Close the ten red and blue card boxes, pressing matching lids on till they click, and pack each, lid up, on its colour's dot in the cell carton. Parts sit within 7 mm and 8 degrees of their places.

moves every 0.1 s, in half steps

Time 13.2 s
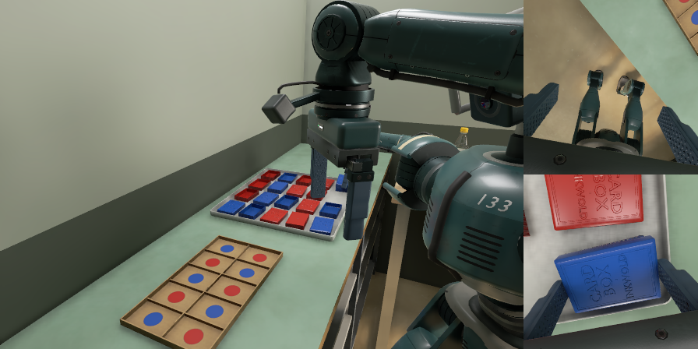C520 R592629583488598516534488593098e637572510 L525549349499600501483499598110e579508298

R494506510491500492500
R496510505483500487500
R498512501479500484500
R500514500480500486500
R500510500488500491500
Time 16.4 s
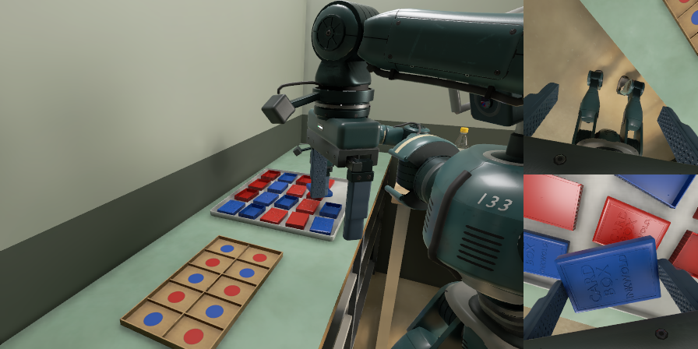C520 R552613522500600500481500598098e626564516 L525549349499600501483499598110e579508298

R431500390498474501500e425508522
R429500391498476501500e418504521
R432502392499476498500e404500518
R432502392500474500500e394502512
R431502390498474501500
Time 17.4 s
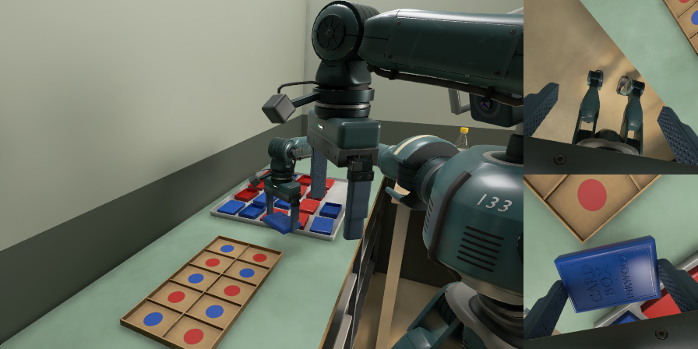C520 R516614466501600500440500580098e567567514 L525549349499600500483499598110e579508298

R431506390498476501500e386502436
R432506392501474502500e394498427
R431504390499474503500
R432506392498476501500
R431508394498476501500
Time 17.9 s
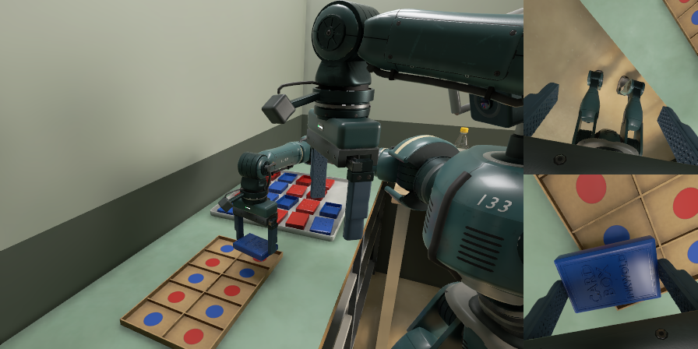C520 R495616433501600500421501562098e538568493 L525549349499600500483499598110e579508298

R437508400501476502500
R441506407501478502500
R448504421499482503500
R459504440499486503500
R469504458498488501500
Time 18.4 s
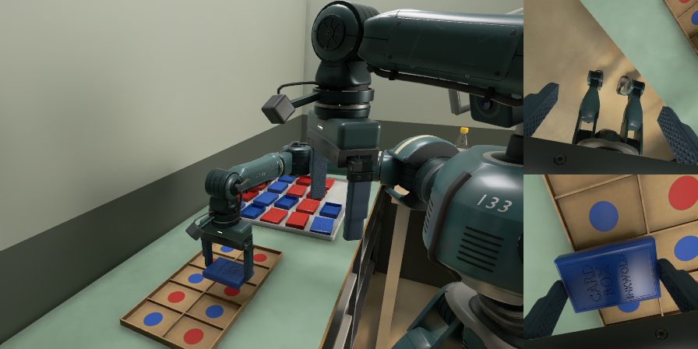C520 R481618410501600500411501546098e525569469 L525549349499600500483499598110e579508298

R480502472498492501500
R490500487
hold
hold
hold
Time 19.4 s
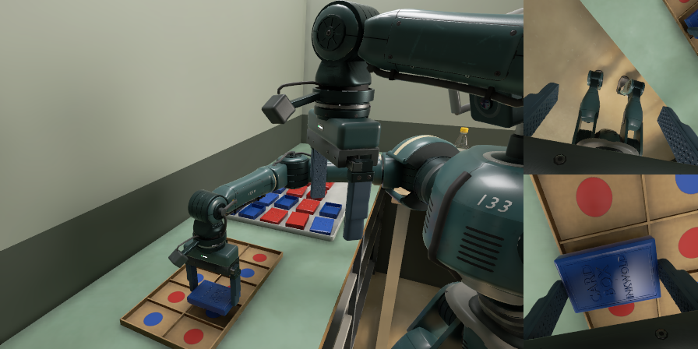C520 R475627399501600500410501543098e522572457 L525549349499600501483499598110e579508298

R498540497501500502500
R502530499
R503518498
R502508499
hold
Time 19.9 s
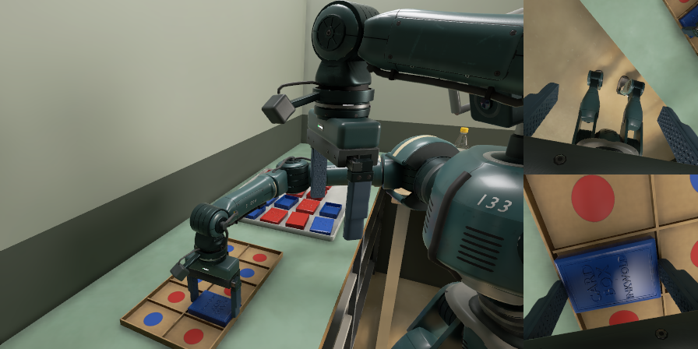C520 R475633399500600500410500543098e522575457 L525549349499600501483499598110e579508298

hold
R501502502500500500510
R501502502500500500505
hold
R500500500
R500498500
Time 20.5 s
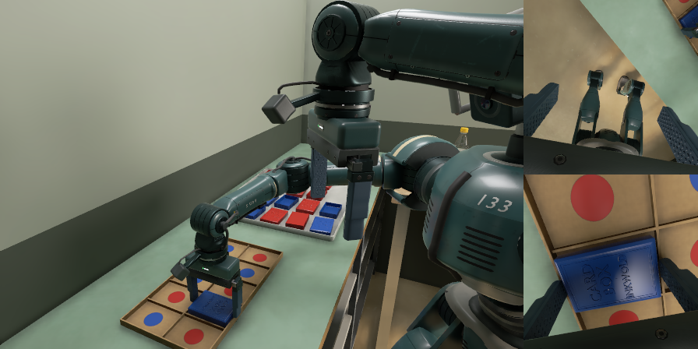C520 R475633399500600500410500543103e522575457 L525549349499600501483499598110e579508298

R500482500500502500500
R502462503500504500500
R512448521500512500500
R525444543500524500500
R539454570500534500500
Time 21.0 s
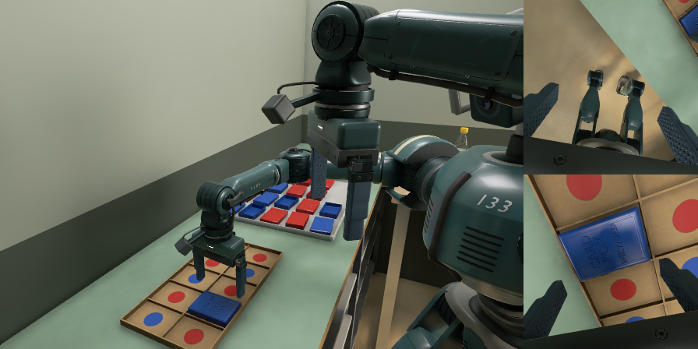C520 R479621406500600500416500555103e523571463 L525549349499600501483499598110e579508298

R550468591499538498500
R556480604499540498500
R559486604500542500500
R560492606501542497500e565490599
R561498608501542497500
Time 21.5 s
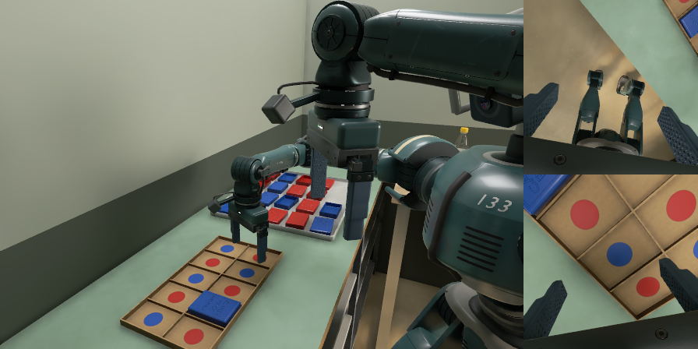C520 R494617434500600500443500582103e537569491 L525549349499600501483499598110e579508298

R561500608501542497500
R560502606499540498500
R561504608500542500500
R561506608502542499500
R557506605501540497500
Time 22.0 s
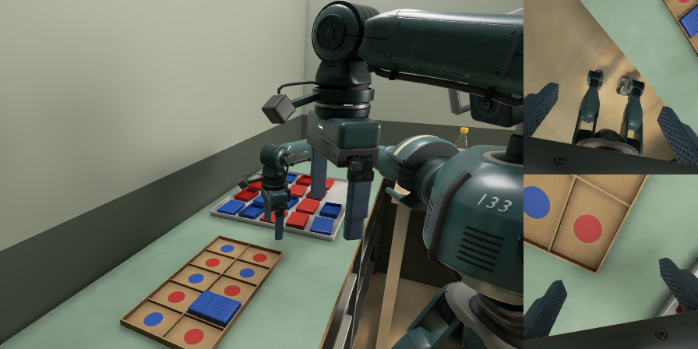C520 R511618463500600500479500598103e563568512 L525549349499600501483499598110e579508298

R557508605499540498500
R561510608500542500500
R560510606502542499500
R555510597502538499500
R550510589502534499500e587496508
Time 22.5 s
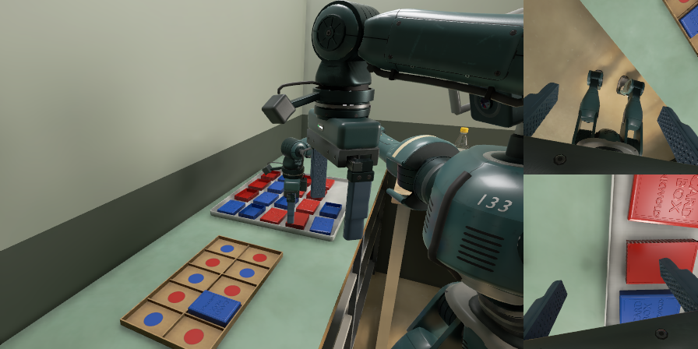C520 R527620491500600500517500599103e593565521 L525549349499600501483499598110e579508298

R542508575502528499500e572496501
R531508558500522500500e552494498
R522506543500516500500e533496497
R515502526502510499500
R508502514
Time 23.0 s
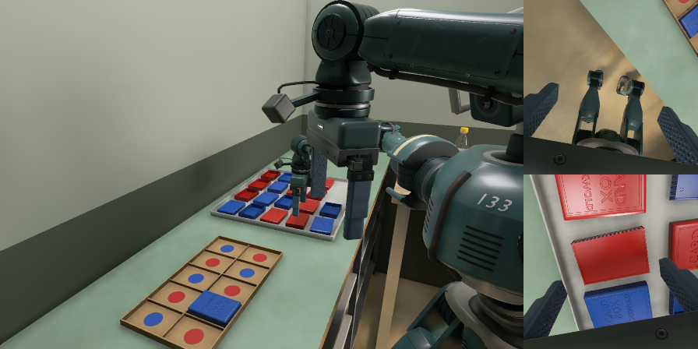C520 R534622503500600500533500595103e606564520 L525549349499600501483499598110e579508298

R502502503500502500500
R500500500
hold
R500502500500500500505
R495518503
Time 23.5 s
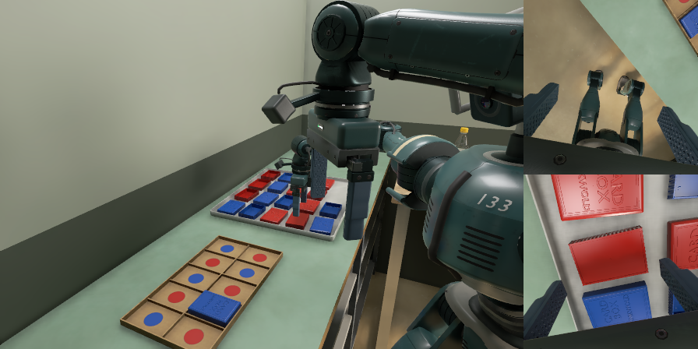C520 R534622503500600500533500594103e607564520 L525549349499600501483499598110e579508298

R491536505
R495544503500502500500
R497542499
R500532500
R500522500
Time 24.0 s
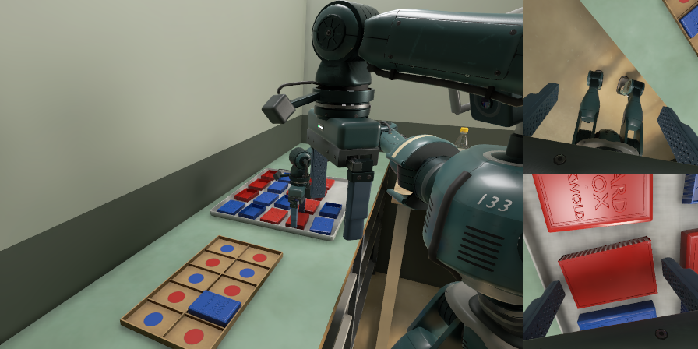C520 R533632504500600500534500594108e604563521 L525549349499600501483499598110e579508298

R500510500
hold
hold
hold
R500500500500500500474 L500500500500500500470
hold
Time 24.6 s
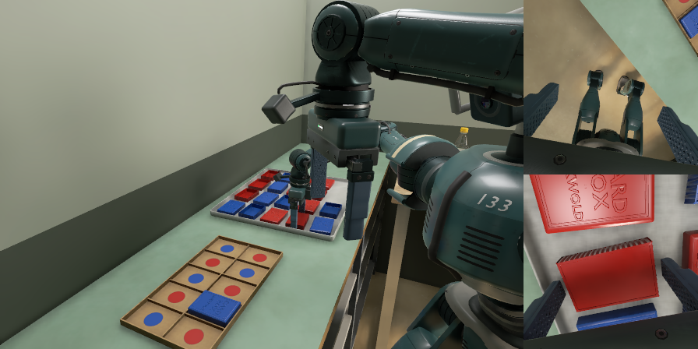C520 R533633504500600500534500594102e604563521 L525549349499600501483499598109e579508298

hold
hold
hold
hold
R500490500 L500506504503498498500
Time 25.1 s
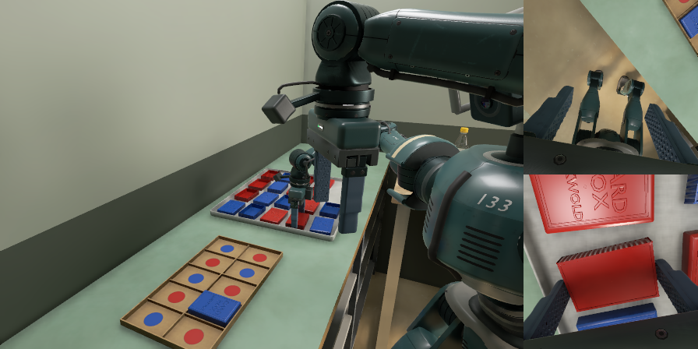C520 R533633504500600500534500594093e604563521 L525549349499600501483499598080e579508298

R500470500 L501516511508492493500
R498446497500498500500 L504530516516486488500
R498424492500492500500e504506500 L506542522523480484500
R495410475500486500500e491510500 L506552531529476481500
R490402455499484498500e471508502 L506558538533472477500
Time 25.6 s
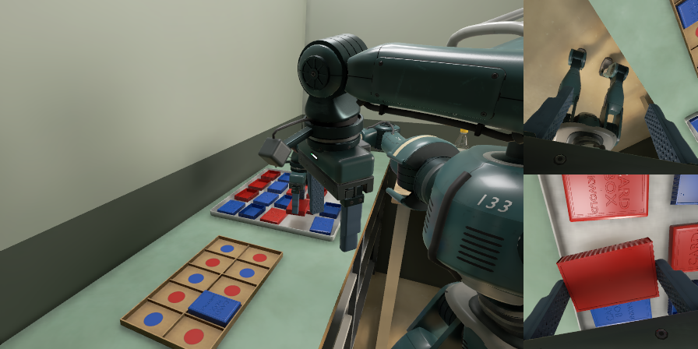C520 R532617501499600500529500596093e605564521 L526558354510598518467486593080e576513294

R487410429499482498500e448506502 L506562543538468474500
R482426404500480500500 L504566544540466473500
R480448387500480500500 L502562545538468474500
R479466378499480498500 L502562547538468474500e484552468
R479482378499482498500 L502560547538466474500e487554468
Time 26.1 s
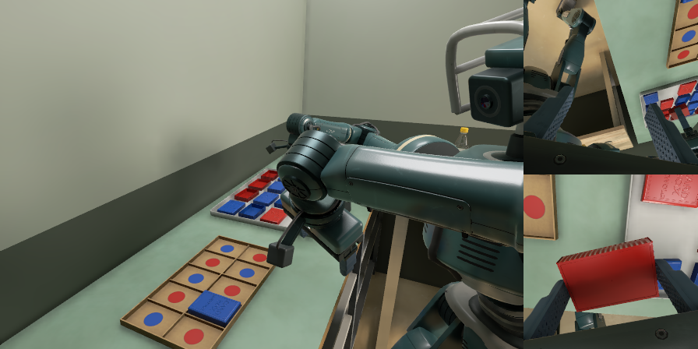C520 R528599475500600500511500599093e584565520 L527575366521580555436469570080e570527285

R478490377500482500500 L500556548540466473500e487560468
R479498374500480500500 L498556549540466473500
R478506377497480499500 L496554550538468474500
R480510380497482499500 L496552553539468476500
R481512386498484501500e403498431 L495550556541466475500
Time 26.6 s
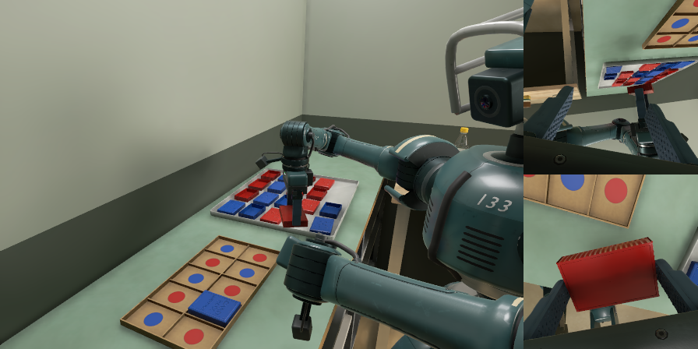C520 R522599442500600500493500600093e553566507 L526590380516549586411470534080e566546278

R484512403500486500500e423492433 L493546557539466476500
R487510420498488501500e441498444 L491544561538466474500
R491506443498490501500e460502458 L488536560538468474500
R493506460498494501500 L488526560536470478500
R496506477500496500500 L489520554530474480500
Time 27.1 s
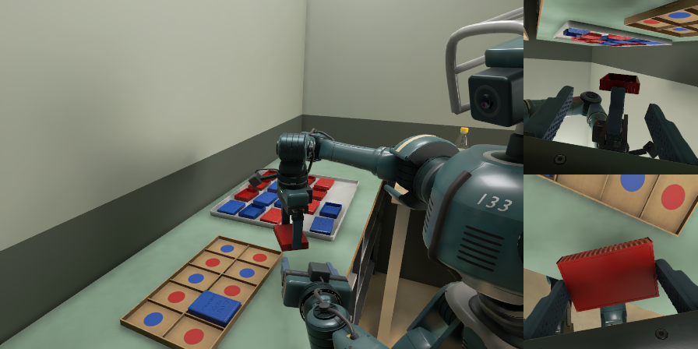C520 R519602423500600500483500599093e538565492 L523601396495515599401488497080e562575278

L489508545524478486500
L490504535519484489500
R500500500 L493500525514488492500
L494498513507492496500
L498498505503498498500
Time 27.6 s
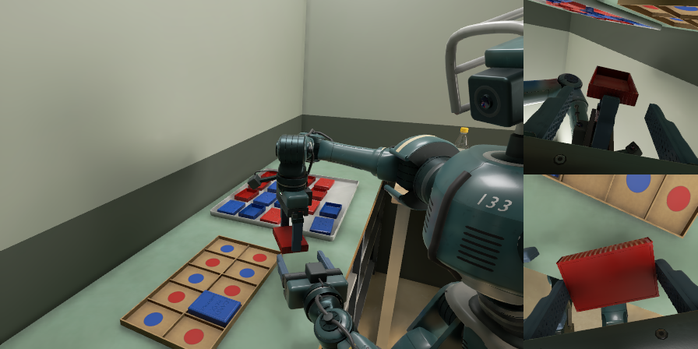C520 R518602421500600500482500598093e537565491 L521602404482500598402500482080e563593282

hold
hold
hold
L495500524
L491498544
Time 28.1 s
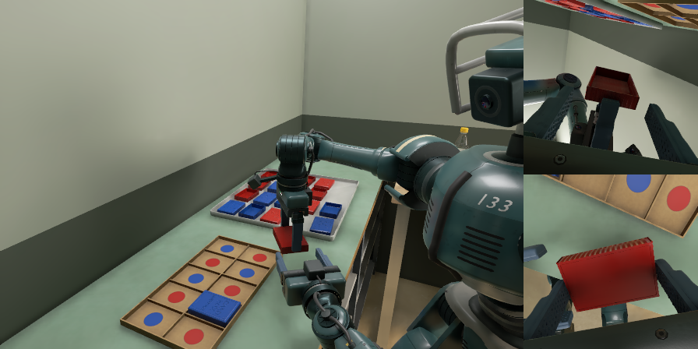C520 R518602421500600500482500598093e537565491 L520602408482500598402500482080e562593284

L488496553
L488496548
L491498537
L494498526
hold
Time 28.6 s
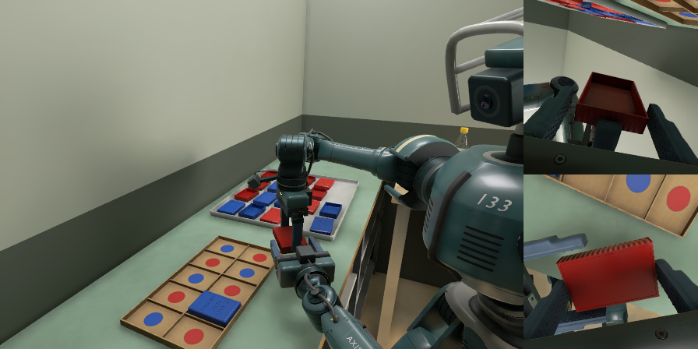C520 R518602421500600500482500598093e537565491 L518601418483500598402500483080e556595294

L499500503
hold
hold
L500500500500500500471
hold
hold
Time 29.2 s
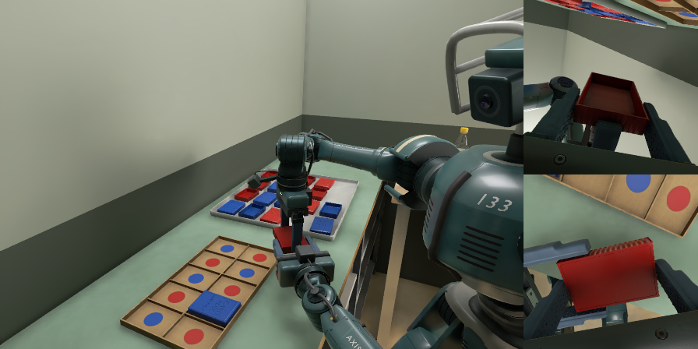C520 R518602421500600500482500598093e537565491 L518601418482500598402500482063e556595294

hold
hold
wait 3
R500500500500500500517
hold
hold
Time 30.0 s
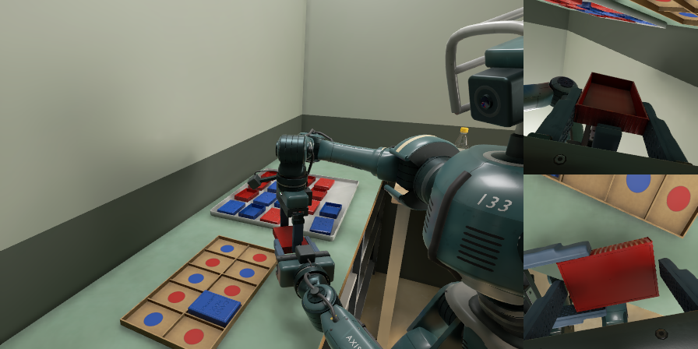C520 R518602421500600500482500598106e537565491 L518601418482500598402500482062e556595294

hold
hold
hold
R500484500
R500458500e500468496
R500440500e501456497 L500500500502500487500
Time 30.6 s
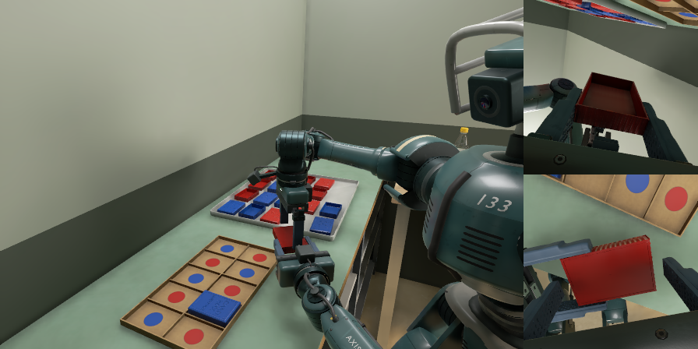C520 R518598421500600500482500598110e537562491 L518601418482500598402500482062e556595294

R500434500e503450498 L500500500506500467500
R500448500e504454495 L500498500510500441500
R500470500 L500500500516500415500
R499488498 L500500500519500400500
R499496498 L500500500518500393500e491476500
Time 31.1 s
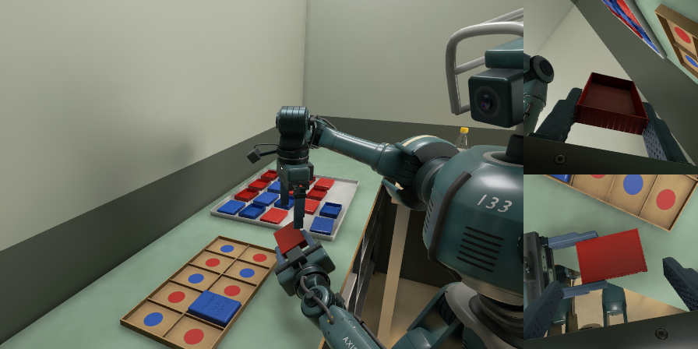C520 R518587421500600500482500598110e538553490 L518601418482499598421560486062e555593294

L500498500518500393500
L500500500518500393500
L500500500519500392500e489470501
L497500499519500392500
L500500500519500392500
